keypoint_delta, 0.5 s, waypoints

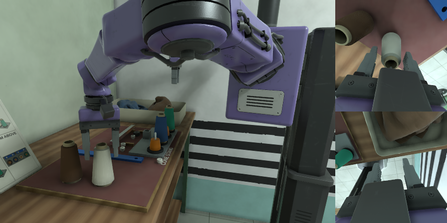R 44 105 1141, 0 100 0, 21 0 98, 50. L -167 240 516, 0 100 0, 95 0 30, 60. Base. Camera 341, 1 23 97, 100 -3 0

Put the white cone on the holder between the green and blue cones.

R500500500500500501500500501 L501499501477501492521500506 B500500500
